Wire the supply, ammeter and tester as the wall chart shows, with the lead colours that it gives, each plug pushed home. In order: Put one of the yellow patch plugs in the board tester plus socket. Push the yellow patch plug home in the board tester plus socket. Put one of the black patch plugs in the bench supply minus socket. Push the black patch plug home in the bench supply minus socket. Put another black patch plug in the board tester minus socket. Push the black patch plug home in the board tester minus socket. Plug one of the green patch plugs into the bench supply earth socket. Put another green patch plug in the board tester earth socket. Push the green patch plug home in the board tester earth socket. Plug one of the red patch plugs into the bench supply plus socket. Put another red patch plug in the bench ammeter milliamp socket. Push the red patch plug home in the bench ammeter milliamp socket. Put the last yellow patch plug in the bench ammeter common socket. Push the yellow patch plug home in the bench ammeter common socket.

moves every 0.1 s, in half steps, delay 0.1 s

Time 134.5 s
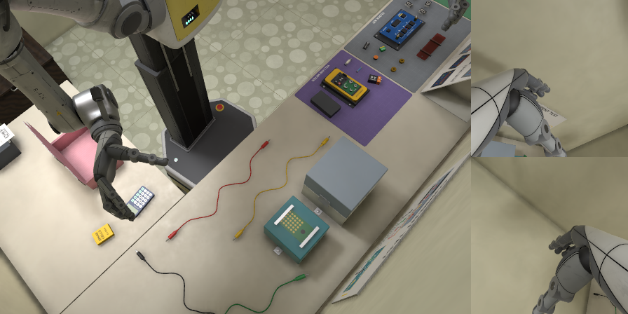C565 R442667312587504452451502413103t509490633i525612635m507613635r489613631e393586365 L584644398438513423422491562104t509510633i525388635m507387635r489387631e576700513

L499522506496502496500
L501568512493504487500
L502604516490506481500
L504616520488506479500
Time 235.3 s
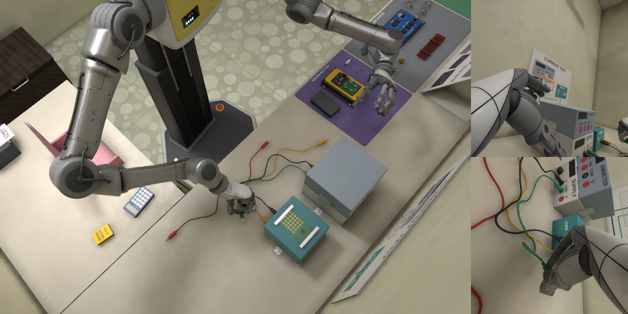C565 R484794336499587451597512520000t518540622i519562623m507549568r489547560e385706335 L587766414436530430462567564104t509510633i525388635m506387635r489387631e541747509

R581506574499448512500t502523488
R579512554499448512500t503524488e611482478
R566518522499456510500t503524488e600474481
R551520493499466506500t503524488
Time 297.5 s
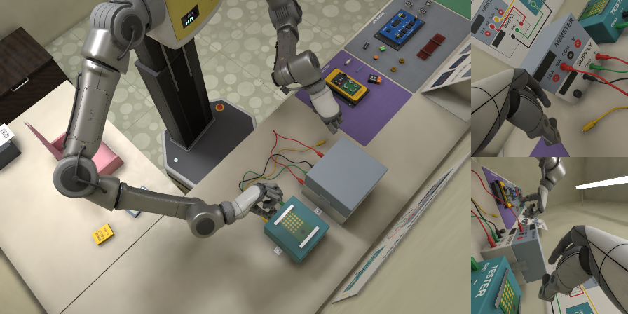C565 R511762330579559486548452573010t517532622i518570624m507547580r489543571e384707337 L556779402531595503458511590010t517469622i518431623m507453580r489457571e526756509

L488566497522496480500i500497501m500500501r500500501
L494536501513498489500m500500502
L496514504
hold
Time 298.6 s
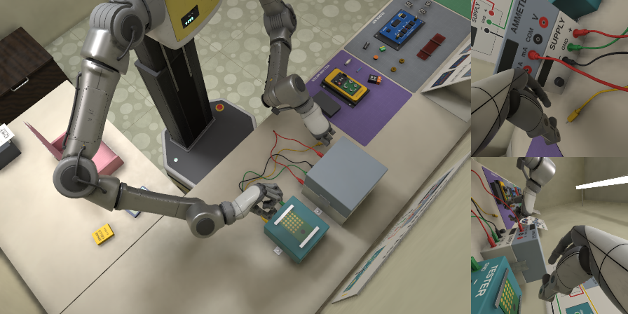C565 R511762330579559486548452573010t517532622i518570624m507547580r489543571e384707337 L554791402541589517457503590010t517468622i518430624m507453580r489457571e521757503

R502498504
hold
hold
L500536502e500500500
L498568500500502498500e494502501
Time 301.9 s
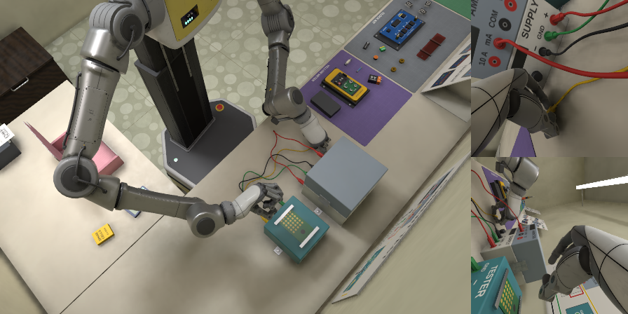C565 R511762330579559486548452573010t517532622i518570624m507547580r489543571e384707337 L554807401542589517457503590000t518460622i519437623m507453569r489455561e519758503

L480426518506528501500t502481492i503517491m500499499
L472418517510542501500t501486494i502513494r500499499
L472416503512550501500t502484492i503515492e569468514
L473418487512552501500t502481491i503517491e577458493
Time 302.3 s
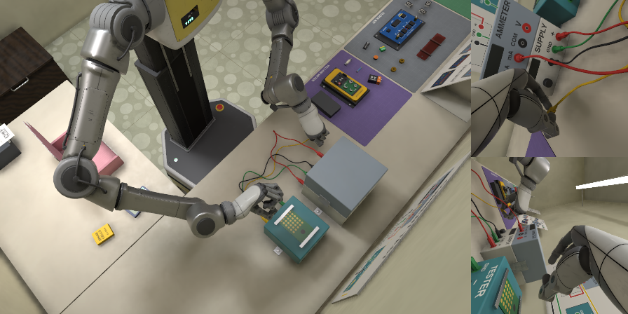C565 R511762330579559486548452573010t517532622i518570624m507547580r489543571e384707337 L551794403545589512474500597000t518460622i519437623m507451567r489453560e525756508

L474422475514550501500t502479490i504519489
L469432467514550501500t503477488i505522487
L460446460512552501500t503477488
L450466453512552501500t503476488i505523487r500500501
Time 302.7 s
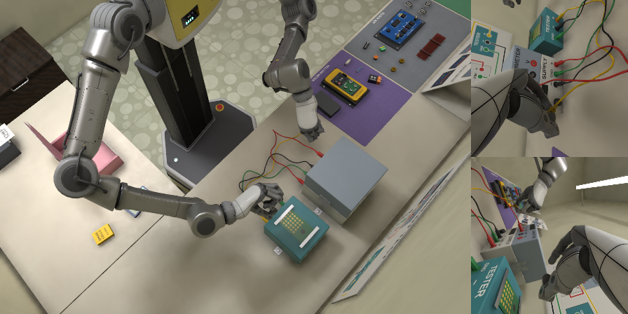C565 R511762330579559486548452573010t517532622i518570624m507547580r489543571e384707337 L546778398548588503510491599000t518460622i519437623m507451567r489453560e539747505

L445482447512552499500t503476488
L451498443512550497500t503476488
L469510441510550497500t503475487
L493518447508546497500t503475487
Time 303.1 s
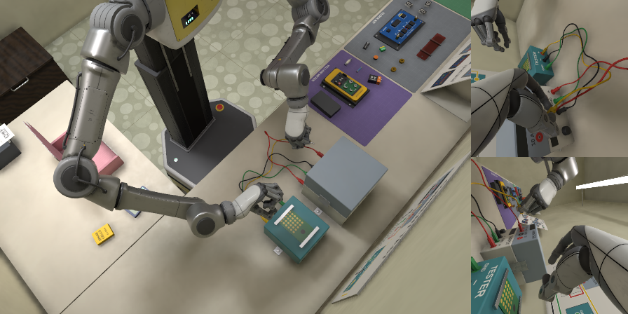C565 R511762330579559486548452573010t517532622i518570624m507547580r489543571e384707337 L535775387549587493544482588000t518460622i519437624m507451567r489453560e546739494

L514520459506538499500t503475487
L523516474504528498500t503475487
L517510488502518500500t503475487
L509504495500508500500t503475487
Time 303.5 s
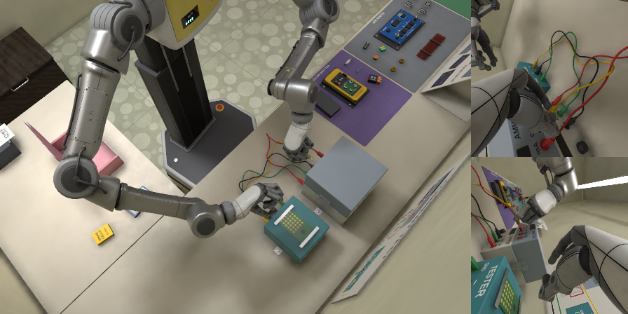C565 R511762330579559486548452573010t517532622i518570624m507547580r489543571e384707337 L536779377548586485565476572000t518460622i519437624m507451567r489453560e551731485

Lt503477489i504520488
Lt502482492i503515492r500500499
Lt502488495i502510495m500500499
Lt501488495
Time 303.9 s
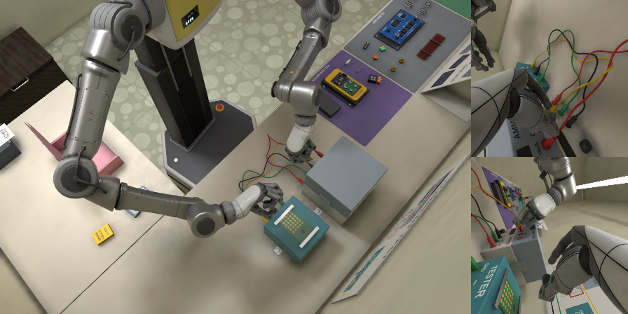C565 R511762330579559486548452573010t517532622i518570624m507547580r489543571e384707337 L538779376548586484568475569000t518460622i519437624m507451567r489453560e552730485

Lt501488495m501500500
Lt501488495m500500501
L502498500500498500500
L509496495500492500500
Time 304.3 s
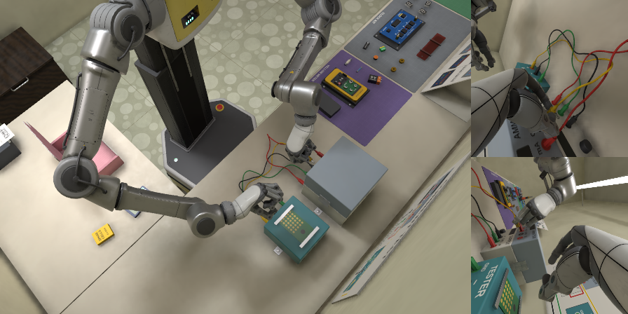C565 R511762330579559486548452573010t517532622i518570624m507547580r489543571e384707337 L538780376548586484568476569000t518460622i519437624m507451567r489453560e552730485

L513496491500492500500
L513498491
L509498493500498500500
L507498495
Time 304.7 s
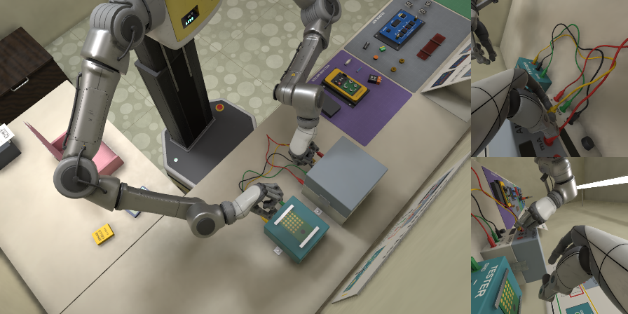C565 R511762330579559486548452573010t517532622i518570624m507547580r489543571e384707337 L540779374548586486565475572000t518460622i519437624m507451567r489453560e552730483

L507498495
L509496495
L509496495t502487494i501511495r500500501
Lt502485493i502514493
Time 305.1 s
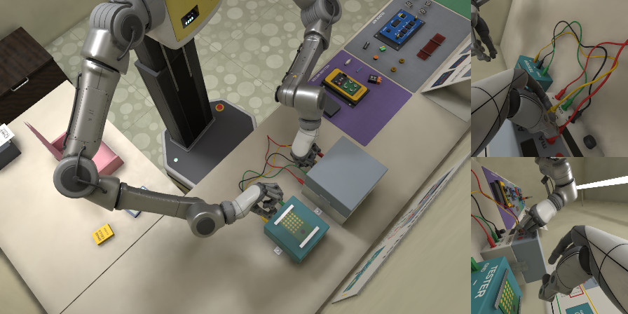C565 R511761330579559486548452573010t517532622i518570624m507547580r489543571e384707337 L541779373548586486565475572000t518460622i519437624m507451567r489453560e552729481

Lt503482492i503516492
Lt503480490i504518490
Lt503478489i503520489
Lt504475487i504522486
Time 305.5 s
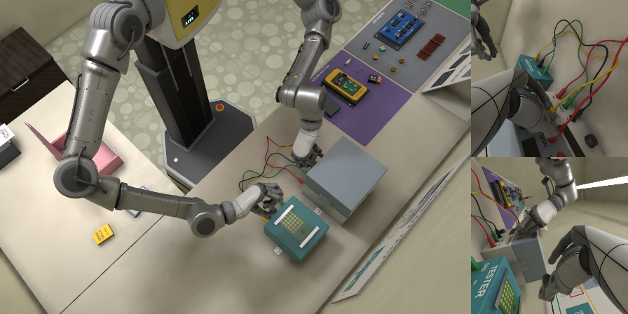C565 R511762330579559486548452573010t517532622i518570624m507547580r489543571e384707337 L542779372548586486565476572000t518460622i519437624m507451567r489453560e552729481

Lt504475487
Lt503479490i504520489
Lt501491496i501509496
Lt500501500i500500501
Li500499500
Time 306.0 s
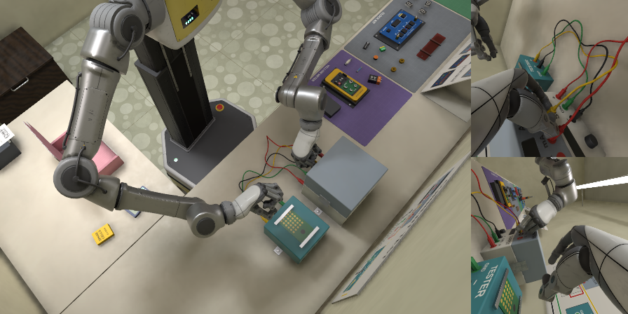C565 R511762330579559486548452573010t517532622i518570624m507547580r489543571e384707337 L542779372548586486565475572000t518460622i519437624m507451567r489453560e552729481

Lt500501500
Lt500501500i500499499
Lt500502500i500498500
Lt499505500i499495500m500501503r500501502
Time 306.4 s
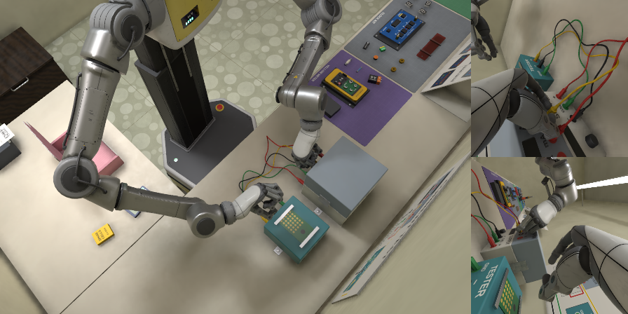C565 R511762330579559486548452573010t517532622i518570624m507547580r489543571e384707337 L542779372548586486565475572002t518461622i519435624m507451567r489453560e552729481

Li499495500m500502507r500502506
Li499498500m500502508r500503507
Li500501500m500501507r500502507
L496500504494504495500m500500505r500501505
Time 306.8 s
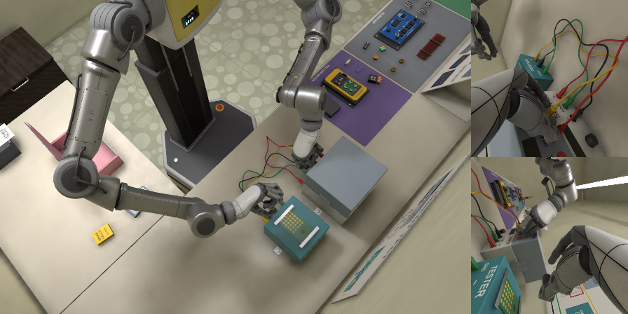C565 R511762330579559486548452573010t517532622i518570624m507547580r489543571e384707337 L542779372548586486565475572008t517466622i518430624m507453574r489455566e552729481

L493502507489510489500
L493502509485512485500m500499502
L493502509485512485500m500499502
L497502506491508491500
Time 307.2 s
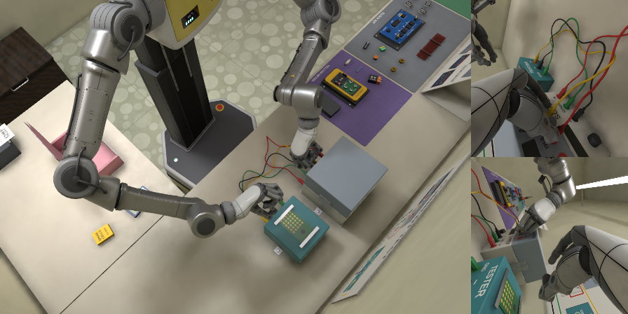C565 R511762330579559486548452573010t517532622i518570624m507547580r489543571e384707337 L541779372553582478567476570008t517466622i518431624m507453579r489456571e552731484

L498500504496504496500
hold
Lt500499500i500502500
Lt501495500i501505500
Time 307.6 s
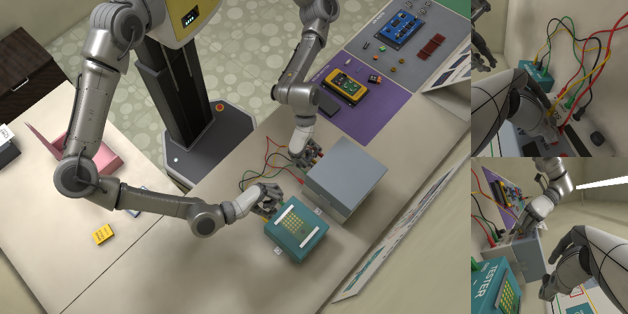C565 R511762330579559486548452573010t517532622i518570624m507547580r489543571e384707337 L541780373556579473568475569008t517466622i518431624m507453580r489456571e551732486

Li501505500
Lt501495500i501506500
Lt501495500i500503500
Lt501493497i501508496m500500499
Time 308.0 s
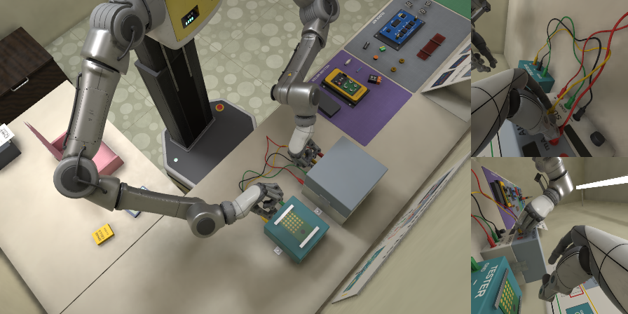C565 R511762330579559486548452573010t517532622i518570624m507547580r489543571e384707337 L541780373556579473568475569002t518462623i519436624m507453580r489456571e551732486

Lt502484493i503516490m500500497r500500497
Lt503476488i505524484m500500496
Lt503476489i505522486r500500497
Lt503476489i505522487m500500497r500500497
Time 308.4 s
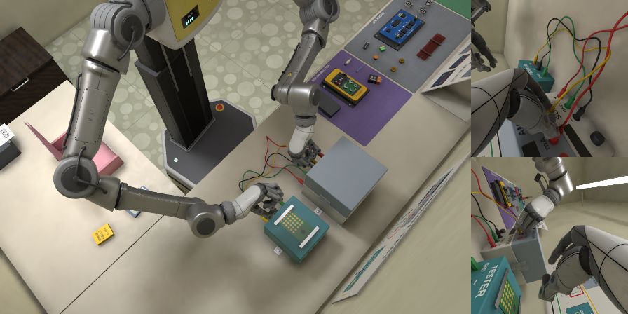C565 R511762330579559486548452573010t517532622i518570624m507547580r489543571e384707337 L541780373556579473568475569000t518461622i519438623m507453577r489456568e551732486

Lt503476489m500500497r500500497
Lt503476488m500500497r500500497
Lt503475488m500500497r500499497
Lt503475488m500500497r500499497
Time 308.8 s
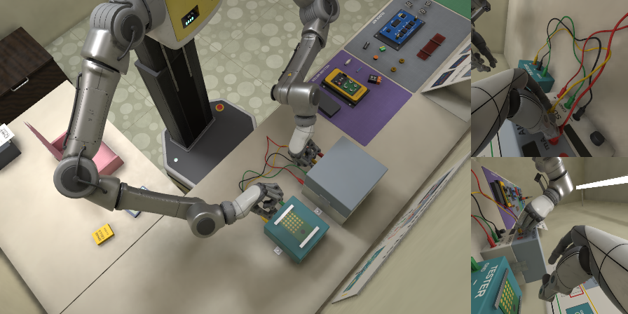C565 R511762330579559486548452573010t517532622i518570624m507547580r489543571e384707337 L541780373556579473568475569000t518461622i519438623m507453574r489456565e551732486

Lt503475488m500500497r500499497
L500496500t503475488m500500497r500499498
L503496494t503475488m500499497
L509496491t503475488r500498499
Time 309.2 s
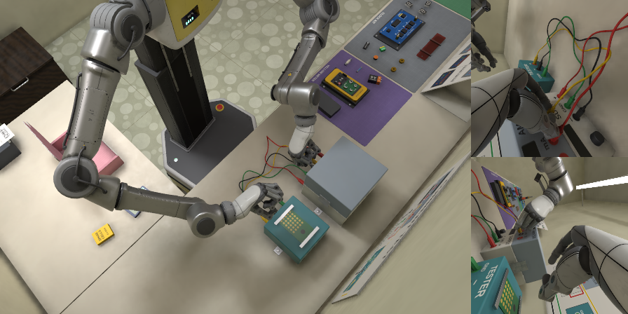C565 R511762330579559486548452573010t517532622i518570624m507547580r489543571e384707337 L541780373556579473568475569000t518461622i519438623m507453570r489455561e551732486

L513496487t503475488
L518496484t503475488
Lt503475488
Lt503475488
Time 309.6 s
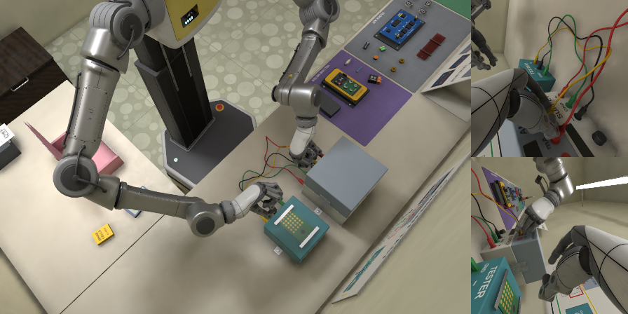C565 R511761330579559486548452574010t517532622i518570624m507547580r489543571e384707337 L542779371555579473568475569000t518461622i519438623m507452568r489453560e551731485

Lt503475488
L509496493t503475488
Lt503475488
Lt503475488
Lt503475488
L504496498t503475488
L500498504t503475488
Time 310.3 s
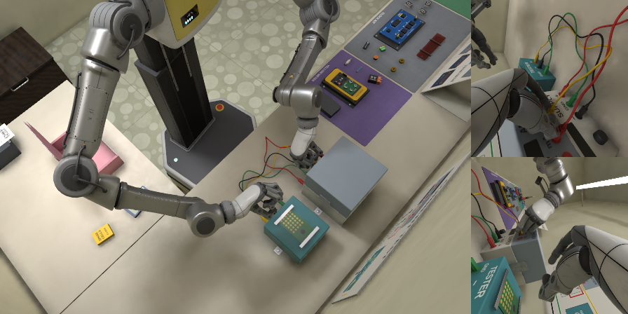C565 R511761330579559486548452573010t517532622i518570624m507547580r489543571e384707337 L542780371555579473568475569000t518461622i519439623m507452568r489453560e551731484

L497498506t503475488
L497498506t502478490i504519489
L497498506t501491497i502508496
Lt500501500i500500501
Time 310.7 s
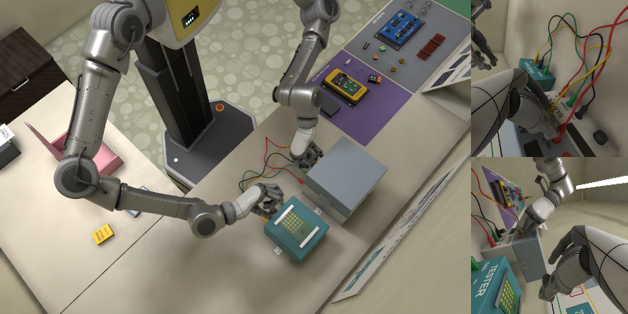C565 R511762330579559486548452573010t517532622i518570624m507547580r489543571e384707336 L542780371556579473568475569000t518461622i519439623m507452568r489453560e551731485

Li500499500
Lt500501500
Li500499499
Lt500502499i500498499
Lt499506499i499494499m500501502r500501502
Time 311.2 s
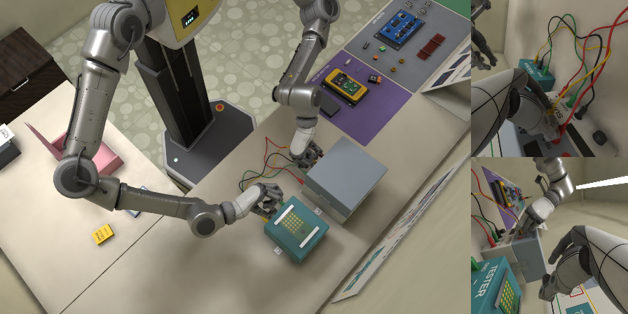C565 R511762330579559486548452573010t517532622i518570624m507547580r489543571e384707337 L542780371556579473568475569004t517464623i519436623m507452568r489453560e551731485

Li499494500m500501506r500503506
Lt499503500i499496501m500502508r500503507
L500496502m500501508r500502507
L498482504m500500506r500501505
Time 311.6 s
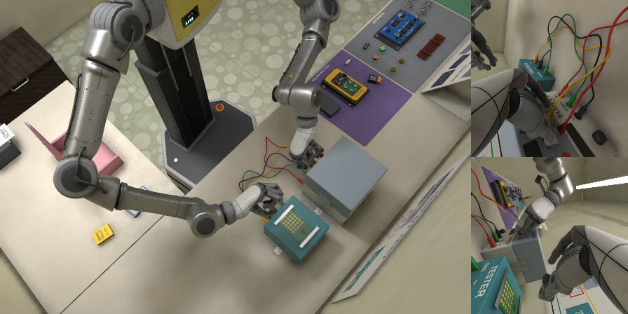C565 R511762330579559486548452573010t517532622i518570624m507547580r489543571e384707337 L542780371556579473568475569011t517469622i518430623m507454575r489456567e551731485

L493464507m499499504r500500504
L484458519t500498500i500502500r500500502
L475460528t500500501i500500501
L478474524t500498500i500502500
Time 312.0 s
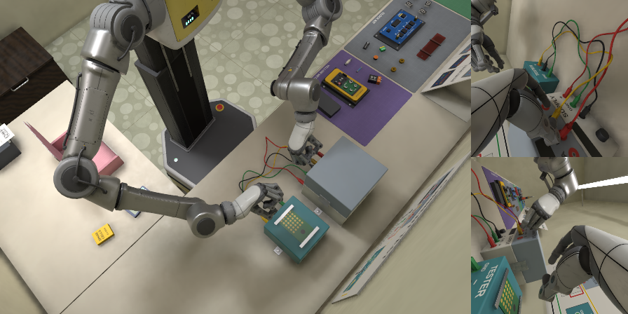C565 R511762330579559486548452573010t517532622i518570624m507547580r489543571e384707337 L540773374556579473568475569010t517468622i518430623m506453580r489457571e553730486

Lt500501500i500501500m500500501
Lt500500499
L500498502t500501500
L498496504t500501500i500499500
